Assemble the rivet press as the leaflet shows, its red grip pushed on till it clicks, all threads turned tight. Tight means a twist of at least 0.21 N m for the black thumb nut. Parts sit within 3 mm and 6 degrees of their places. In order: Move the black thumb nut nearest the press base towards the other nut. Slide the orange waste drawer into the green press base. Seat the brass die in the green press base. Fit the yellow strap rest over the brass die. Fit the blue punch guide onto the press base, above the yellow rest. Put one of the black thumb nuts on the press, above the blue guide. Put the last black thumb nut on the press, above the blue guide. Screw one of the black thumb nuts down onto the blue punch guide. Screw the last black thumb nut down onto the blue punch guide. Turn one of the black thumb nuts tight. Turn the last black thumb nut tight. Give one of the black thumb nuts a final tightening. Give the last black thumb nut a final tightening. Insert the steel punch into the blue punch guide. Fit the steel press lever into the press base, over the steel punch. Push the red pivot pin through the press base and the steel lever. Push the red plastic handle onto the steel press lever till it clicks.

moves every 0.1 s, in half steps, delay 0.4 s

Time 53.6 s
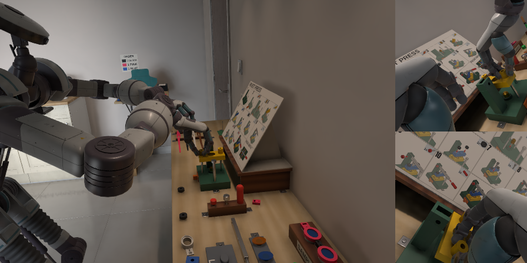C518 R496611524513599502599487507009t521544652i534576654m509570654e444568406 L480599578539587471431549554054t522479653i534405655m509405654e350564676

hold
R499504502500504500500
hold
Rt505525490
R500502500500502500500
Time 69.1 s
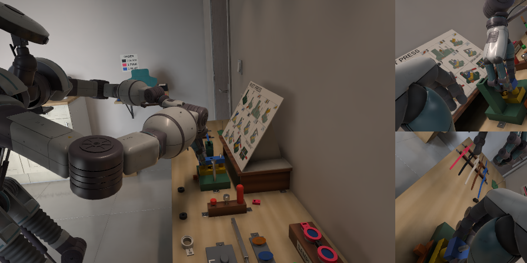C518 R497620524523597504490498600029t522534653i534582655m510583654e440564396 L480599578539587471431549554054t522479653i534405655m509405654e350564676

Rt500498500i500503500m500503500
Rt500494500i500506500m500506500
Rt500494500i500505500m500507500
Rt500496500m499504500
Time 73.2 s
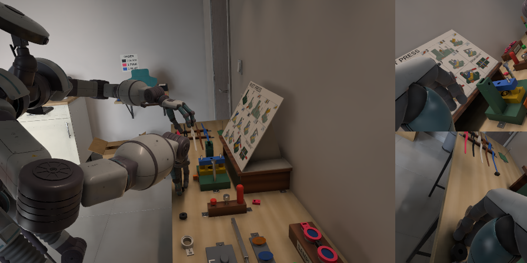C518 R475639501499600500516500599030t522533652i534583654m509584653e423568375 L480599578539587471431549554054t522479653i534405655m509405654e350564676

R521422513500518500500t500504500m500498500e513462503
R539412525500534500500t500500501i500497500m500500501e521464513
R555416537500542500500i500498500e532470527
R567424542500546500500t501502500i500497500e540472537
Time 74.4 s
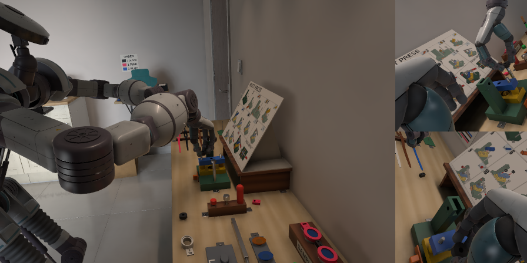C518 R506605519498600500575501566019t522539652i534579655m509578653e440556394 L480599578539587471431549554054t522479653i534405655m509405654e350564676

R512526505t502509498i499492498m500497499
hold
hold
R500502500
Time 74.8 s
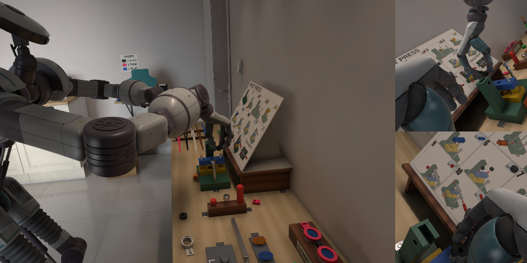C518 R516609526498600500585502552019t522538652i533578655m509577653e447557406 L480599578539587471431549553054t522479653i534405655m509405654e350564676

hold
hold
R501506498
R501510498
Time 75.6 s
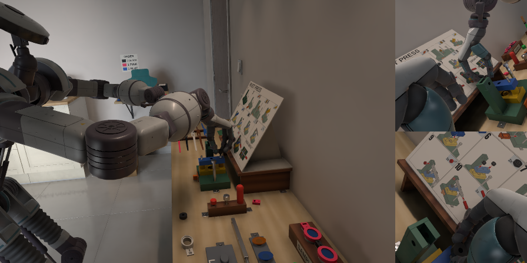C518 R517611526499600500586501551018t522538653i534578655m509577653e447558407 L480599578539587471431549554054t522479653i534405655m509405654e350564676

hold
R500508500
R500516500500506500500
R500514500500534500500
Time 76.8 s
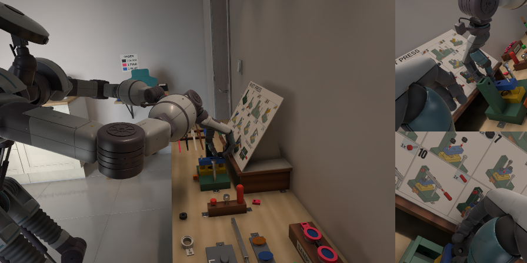C518 R516614526500600501600500494018t521539652i534578655m509577653e450563417 L480599578539587471431549554054t522479653i534405655m509405654e350564676

Rt501503500i500498500m500499500
Rt500499500i500501500m500501500
hold
Rt500499500i500501500m500501500
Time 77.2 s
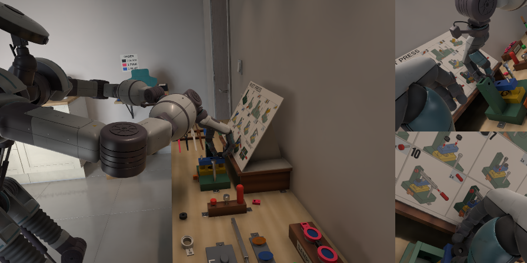C518 R516614526500600500600500492019t521538652i534578655m509577653e450563418 L480599578539587471431549554054t522479653i534405655m509405654e350564676

Rt500499500i500501500m500502500
Rt500497500i500503500m500504500
Rt500496500i500504500
R500500500t500497500
Rm500502500e501492498
R500498500m500502501
R500486500
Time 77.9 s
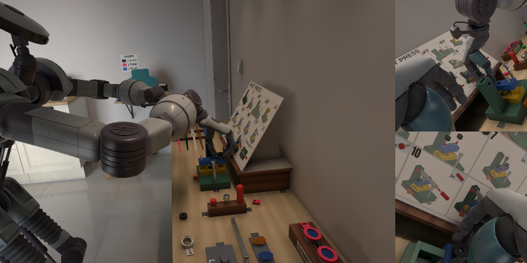C518 R516614526500600500600500492027t521534653i534582655m509581653e450563418 L480599578539587471431549554054t522479653i534405655m509405654e350564676

R500474500
R500468500
R500472500
R500486500
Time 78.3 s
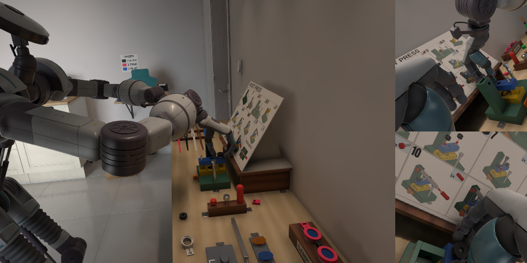C518 R516614526499600500600501492030t521533653i534584655m509583654e451562418 L480599578539587471431549554054t522479653i534405655m509405654e350564676

hold
R500500500
hold
R498498496t501498501i500501500m500502500
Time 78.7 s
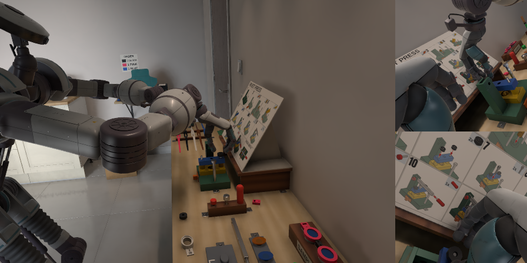C518 R516608526500600500600500493030t521533653i534584655m509584654e451559418 L480599578539587471431549554054t522479653i534405655m509405654e350564676

R488492477500496500500t501494501i500505500m500505500
R476484454500492500500t500491500i500508499m500508500e483488446
R466474432500490500500t500493500m500507500e474482420
R458468417500488500500i500504500e464480406
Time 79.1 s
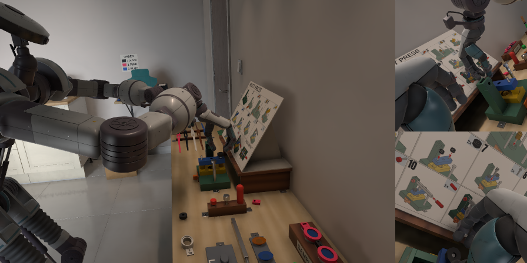C518 R516608526500600500600500493031t521533653i534584655m509584654e451559418 L480599578539587471431549554054t522479653i534405655m509405654e350564676

R453468410502486501500e454482400
R453468410502484501500e447482399
R452478409500484503500e441484400
R450492407499484502500e434490402
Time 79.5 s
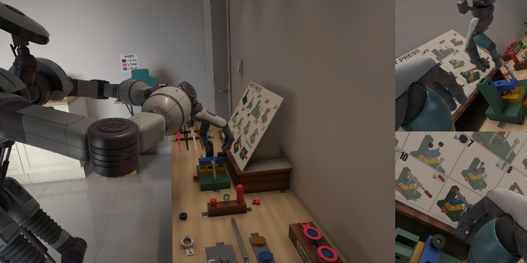C518 R510603513500600500600500499047t521524653i534591654m509592655e446556403 L480599578539587470431549554054t522479653i534405655m509405654e350564676

R452512409499484502500e427496406
R455536411500484503500e422504413
R458554417500486503500e421510420
R460564424500486503500e422512428
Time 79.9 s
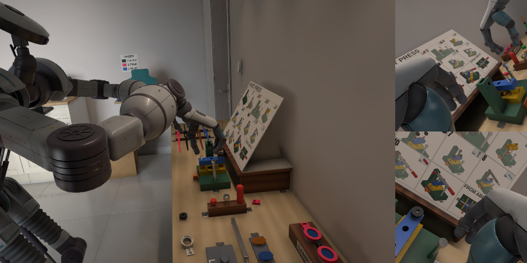C518 R498599492501600500599499512048t521524653i534592655m509592655e433553382 L480599578539587470431549553054t522479653i534405655m509405654e350564676

R463568426500486500500e421510432
R463568426500486500500e420504437
R462566428502486501500
R465560433502486501500
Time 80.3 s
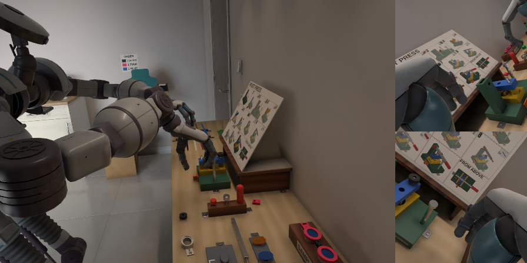C518 R490608477500600500598500522048t521524653i534592655m509592655e416555365 L480599578539587470431549554054t522479653i534405655m509405654e350564676

R471552444500488500500
R480538459500492500500
R488520480
R497506495
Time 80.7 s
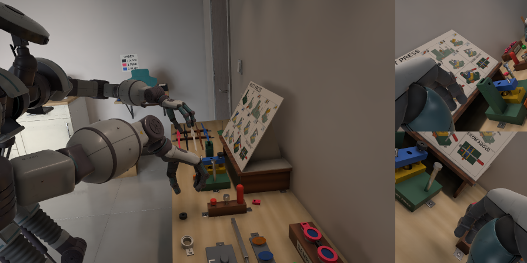C518 R481624461500600500594500533048t521524653i534592655m509592655e399555353 L480599578539587470431549554054t522479653i534405655m509405654e350564676

hold
hold
R501528498t500504500i500497500m500498500
R501554498t500505500i500495500m500495500
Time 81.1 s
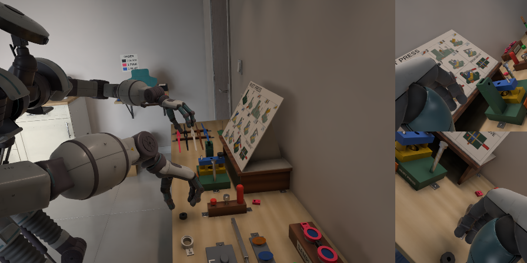C518 R479627457500600500593500535048t521524653i534592655m509592655e393555350 L480599578539587471431549554054t522479653i534405655m509405654e350564676

R501562498m500495500
R500550500t500504500i500498500m500499500
R500530500t500507499i499497499m500498499
Rt500500499i500499500m500499500
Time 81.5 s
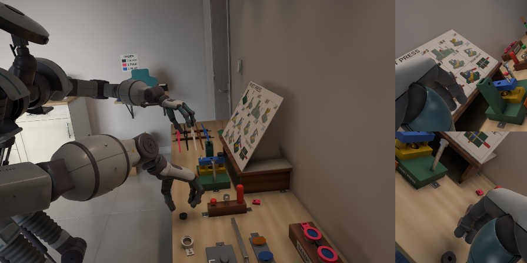C518 R479632457499600500594500535043t521527653i534589655m509591655e394557350 L480599578539587471431549554054t522479653i534405655m509405654e350564676

R500504500t500499500
hold
Rt500499500i500499500m500499500
Rt500503500i500496500m500495500
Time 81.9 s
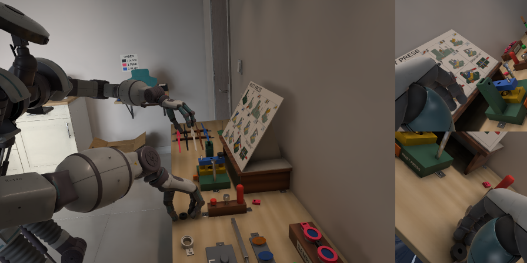C518 R479639457499600500594500535035t521531653i533586654m509587654e394560351 L480599578539587471431549554054t522479653i534405655m509405654e350564676

Ri500495500
Ri500495500m500495500
Rt500504500i500495500m500495500
Rt500504500i500495500m500495500
Rt500504500i500495500m500495500
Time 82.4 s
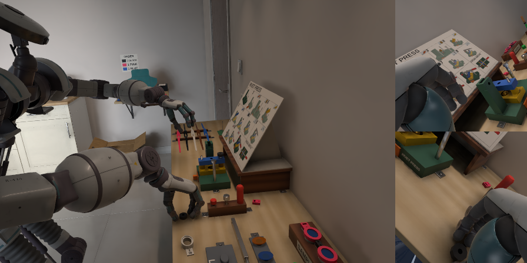C518 R479639457500600500594500535031t521531653i534582655m509583654e394560351 L480599578539587471431549554054t522479653i534405655m509405654e350564676

Rt500505500i500494500m500495500
Rt500505500i500494500m500495500
Rt500501500i500497500m500495500
Rt501505499i499498499m500499499
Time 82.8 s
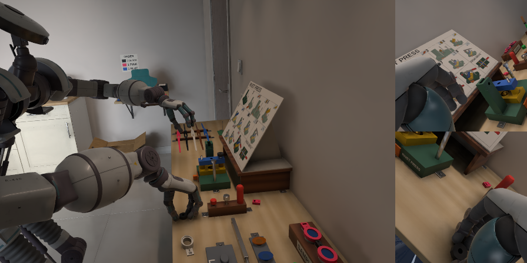C518 R479639457499600500594500535024t521533653i534577655m509577654e394560351 L480599578539587471431549554054t522479653i534405655m509405654e350564676

Rt501510497i499497498m500498498
Rt501514497i499495498m499496498
Rt501514497i499494498
R500500500m499495498
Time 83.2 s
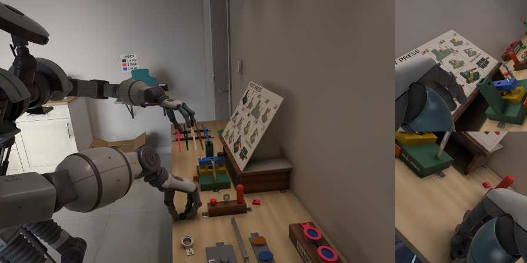C518 R479639457500600500594500535021t521533654i534574655m509574655e394560351 L480599578539587471431549554054t522479653i534405655m509405654e350564676

R502478501i499493498e503486500
R502454507e506478500
R510436532500498500500m500495498
R515438560
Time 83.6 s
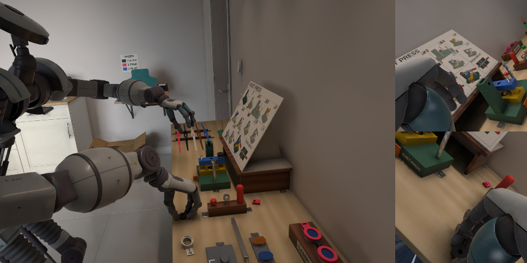C518 R479639457499600500594501535019t521535653i534575655m509574654e394560351 L480599578539587471431549554054t522479653i534405655m509405654e350564676

R519438579499496502500
R521442586499496502500
R523442588500496500500e574496552
R521444586500496500500
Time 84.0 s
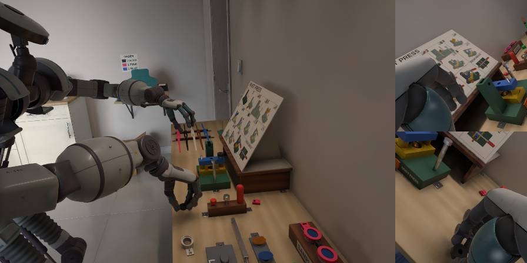C518 R481627463500600500593500536019t521535653i534574655m509574654e399557353 L480599578539587471431549554054t522479653i534405655m509405654e350564676

R521448586
R523456590500496500500
R523468596e571496571
R525476597501496498500
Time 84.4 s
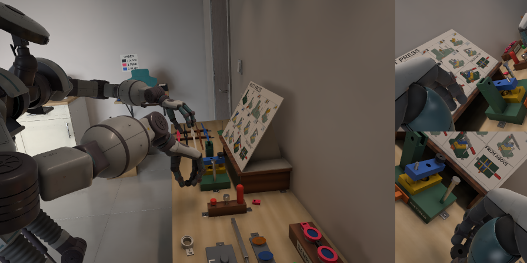C518 R485615481499600500592501539019t521535653i534574655m509574654e415557364 L480599578539587471431549554054t522479653i534405655m509405654e350564676

R525484600
R523490599500496500500
R523490596e555502584
R521494586501496498500e546498576
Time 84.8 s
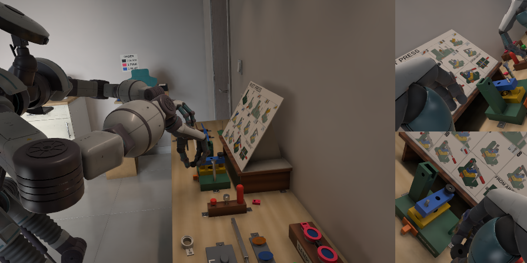C518 R491608500499600500591501541019t521535653i534574655m509574654e430557379 L480599578539587471431549554054t522479653i534405655m509405654e350564676

R515512560
R507530529
R503522508
hold
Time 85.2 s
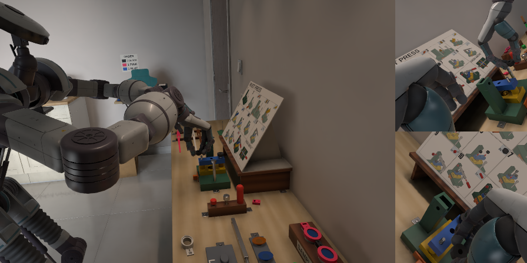C518 R496606520499600500590501543019t521535653i534574655m509574654e442557397 L480599578539587471431549554054t522479653i534405655m509405654e350564676

hold
hold
R502506501
R503512500
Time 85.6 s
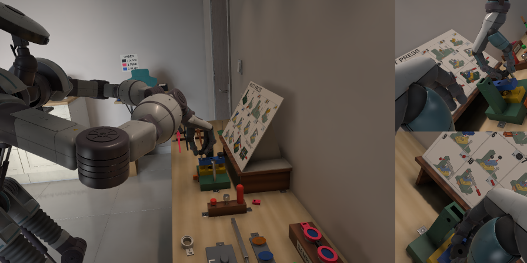C518 R497610524499600500590501544019t521535653i534574655m509574654e443560400 L480599578539587471431549554054t522479653i534405655m509405654e350564676

R503514500
R501510498
R500506500498500499500
hold
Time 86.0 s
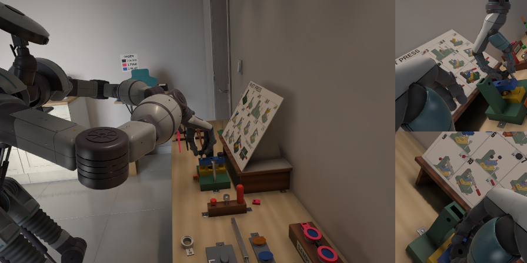C518 R497611524499600500590501544019t521535653i534574655m509574654e443561400 L480599578539587471431549554054t522479653i534405655m509405654e350564676

hold
hold
R500508500
R500514500500506500500
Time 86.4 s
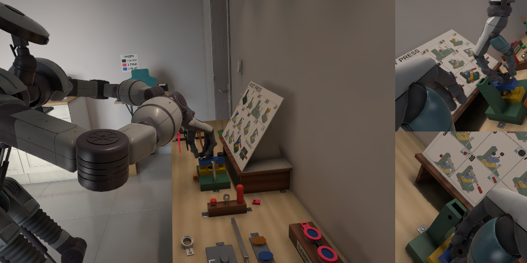C518 R497612524500600500590500544019t521535653i534574655m509574654e443561400 L480599578539587471431549554054t522479653i534405655m509405654e350564676

R498514499500534500500
R498504499500566500500e519512545
R499504502500582500500
R499504502498578499500
R500502500498550499500e515510550
